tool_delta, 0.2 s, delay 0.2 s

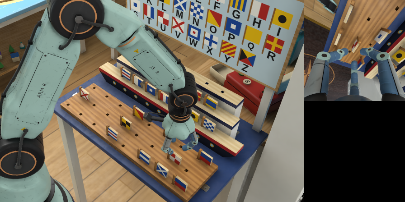R 94 852 696, 1 100 9, 67 -8 74, 35, tips 0 -26 146, 22 13 147, -22 13 147. Base. Camera 1733, 2 69 72, 100 -2 0

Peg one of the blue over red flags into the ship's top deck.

R435455514500500500499t500500500i500500500m500500499 B500500500
